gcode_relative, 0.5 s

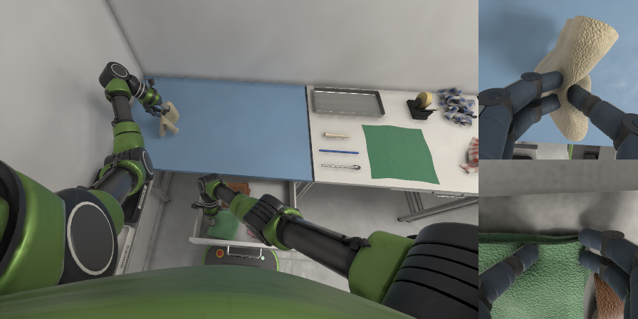R 300 148 690, 0 -1 -100, 100 7 0, 36, tips 0 -27 145, 12 26 146, -12 26 147. L 654 411 970, 17 0 -98, 1 -100 0, 1, tips 0 15 144, 12 -4 146, -12 -3 145. Base. Head 6 63. Camera 97 9 1692, 45 4 -89, 10 -99 0

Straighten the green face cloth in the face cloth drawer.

T1 G91 G1 X0.0 Y0.0 Z0.0 A0.0 B0.0 C0.0 S36.6
T1 M100 (thumb) 0.0 1.6 0.9
T1 M100 (index) 0.0 -2.2 0.0
T1 M100 (middle) 0.0 -2.5 -0.2
T2 G91 G1 X0.0 Y0.0 Z0.0 A0.0 B0.0 C0.0 S0.0
